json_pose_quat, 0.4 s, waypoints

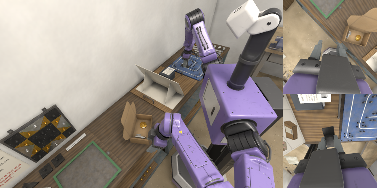R 141 -624 192, 0 -1 -100, -47 -88 1, 28. L 424 193 313, 43 -1 -90, -2 -100 0, 50. Base. Camera 386 493 976, 12 -69 -72, -99 -8 -9
{"right": {"position": [0.141, -0.624, 0.192], "rotation": [0.005, 0.970, -0.244, 0.003], "gripper": 0.028}, "left": {"position": [0.424, 0.193, 0.313], "rotation": [0.001, 0.975, -0.008, 0.222], "gripper": 0.050}, "base": [0.000, 0.000, 0.000]}

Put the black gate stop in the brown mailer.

{"right": {"position": [0.268, -0.569, 0.284], "rotation": [0.002, 0.977, -0.212, 0.001], "gripper": 0.021}, "left": {"position": [0.424, 0.193, 0.312], "rotation": [0.002, 0.975, -0.008, 0.222]}}
